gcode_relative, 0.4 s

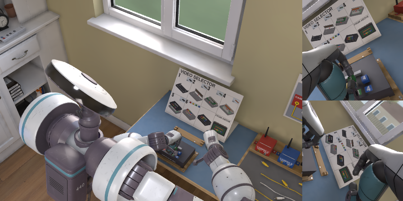R 598 -249 195, 47 -2 -88, 67 65 35, 10, tips 24 37 133, 26 80 136, 9 54 93. L 536 -61 81, 13 -1 -99, -98 -11 -13, 3, tips 24 -41 133, 28 -72 135, 9 -56 78. Base. Camera -398 -633 1549, 56 43 -71, 60 -80 -1

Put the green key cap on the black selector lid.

T1 G91 G1 X0.0 Y0.0 Z0.0 A0.0 B0.0 C0.0 S10.1
T2 G91 G1 X-0.3 Y0.2 Z-1.9 A0.2 B0.2 C0.1 S0.5
